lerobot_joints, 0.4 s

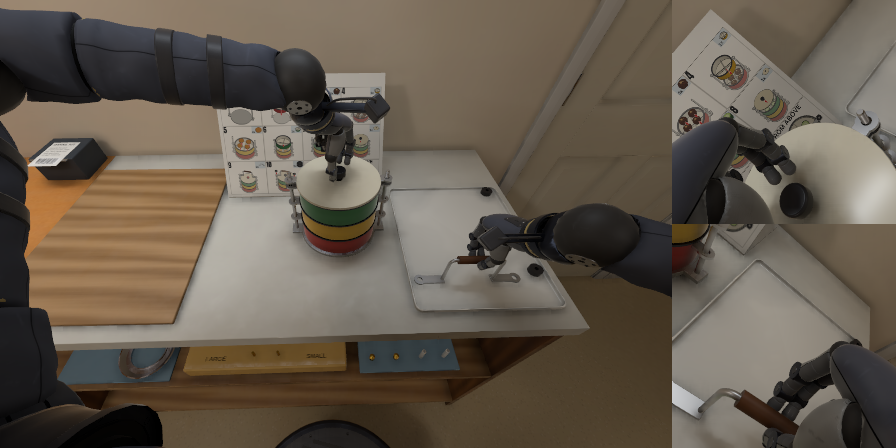R joints 86 61 -93 127 53 -65 60, 489 -192 939, 0 0 -100, 97 24 0, 11, tips 16 34 124, 24 61 125, 7 61 125, -10 41 57, -21 41 52. L joints -62 144 66 106 76 -59 68, 575 107 1047, 0 -2 -100, -99 15 0, 42, tips 14 -18 125, 24 -75 125, 6 -75 125, -10 -40 66, -21 -39 60. Torso joints 672. Base. Head 12 48. Camera 128 16 1382, 65 14 -74, 21 -98 0
{"right_j1.pos": 85.8, "right_j2.pos": 61.4, "right_j3.pos": -92.9, "right_j4.pos": 126.8, "right_j5.pos": 53.1, "right_j6.pos": -64.5, "right_j7.pos": 59.9, "right_grip.pos": 12, "right_thumb_x.pos": 15.7, "right_thumb_y.pos": 34.4, "right_thumb_z.pos": 124.0, "right_index_x.pos": 23.7, "right_index_y.pos": 60.6, "right_index_z.pos": 125.3, "right_middle_x.pos": 6.5, "right_middle_y.pos": 60.6, "right_middle_z.pos": 124.9, "right_ring_x.pos": -10.1, "right_ring_y.pos": 41.2, "right_ring_z.pos": 56.7, "right_little_x.pos": -21.5, "right_little_y.pos": 40.6, "right_little_z.pos": 51.5, "left_j1.pos": -61.5, "left_j2.pos": 144.2, "left_j3.pos": 66.2, "left_j4.pos": 105.8, "left_j5.pos": 76.2, "left_j6.pos": -59.1, "left_j7.pos": 67.9, "left_grip.pos": 43, "left_thumb_x.pos": 14.5, "left_thumb_y.pos": -18.3, "left_thumb_z.pos": 124.7, "left_index_x.pos": 24.1, "left_index_y.pos": -74.8, "left_index_z.pos": 124.9, "left_middle_x.pos": 5.9, "left_middle_y.pos": -75.0, "left_middle_z.pos": 124.8, "left_ring_x.pos": -10.2, "left_ring_y.pos": -40.1, "left_ring_z.pos": 65.8, "left_little_x.pos": -21.2, "left_little_y.pos": -39.0, "left_little_z.pos": 59.7, "t1.pos": 671.8, "forward.pos": 0.0, "left.pos": 0.0, "turn_left.pos": 0.0, "pan.pos": 12.0, "tilt.pos": 47.9}

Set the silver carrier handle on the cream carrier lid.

{"right_j1.pos": 85.9, "right_j2.pos": 61.4, "right_j3.pos": -92.9, "right_j4.pos": 126.8, "right_j5.pos": 53.2, "right_j6.pos": -64.5, "right_j7.pos": 59.9, "right_grip.pos": 0, "right_thumb_x.pos": 16.3, "right_thumb_y.pos": 47.3, "right_thumb_z.pos": 120.1, "right_index_x.pos": 22.9, "right_index_y.pos": 53.2, "right_index_z.pos": 122.9, "right_middle_x.pos": 6.1, "right_middle_y.pos": 53.8, "right_middle_z.pos": 122.1, "right_ring_x.pos": -10.1, "right_ring_y.pos": 43.2, "right_ring_z.pos": 55.7, "right_little_x.pos": -21.1, "right_little_y.pos": 40.7, "right_little_z.pos": 51.3, "left_j1.pos": -52.1, "left_j2.pos": 133.0, "left_j3.pos": 62.4, "left_j4.pos": 112.6, "left_j5.pos": 82.8, "left_j6.pos": -58.9, "left_j7.pos": 58.6, "left_grip.pos": 43, "left_thumb_x.pos": 14.5, "left_thumb_y.pos": -18.3, "left_thumb_z.pos": 124.8, "left_index_x.pos": 24.0, "left_index_y.pos": -74.4, "left_index_z.pos": 124.9, "left_middle_x.pos": 5.8, "left_middle_y.pos": -74.8, "left_middle_z.pos": 124.8, "left_ring_x.pos": -10.4, "left_ring_y.pos": -40.2, "left_ring_z.pos": 64.9, "left_little_x.pos": -21.2, "left_little_y.pos": -39.4, "left_little_z.pos": 59.4, "t1.pos": 671.8, "forward.pos": 0.0, "left.pos": 0.0, "turn_left.pos": 0.0, "pan.pos": 12.0, "tilt.pos": 47.9}
